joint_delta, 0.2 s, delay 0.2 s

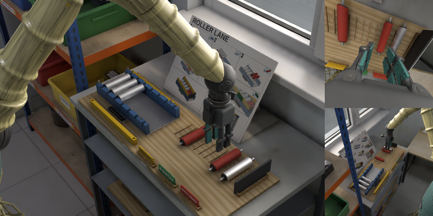R joints 152 24 -34 108 -2 -36 -23, 556 -644 124, 0 1 -100, -29 -96 -1, 36. Torso joints 599. Camera -384 -1183 1128, 61 48 -63, 59 -81 -5

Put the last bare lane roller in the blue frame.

R492549471456481494468500 T499
